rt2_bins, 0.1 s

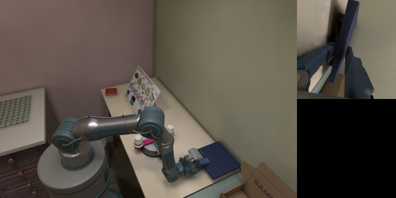R 748 -68 51, 95 25 -17, 17 5 99, 28. Base. Camera 305 -670 1022, 13 78 -61, 99 -16 0

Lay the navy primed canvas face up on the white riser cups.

0 128 128 128 128 128 129 254 128 128 128
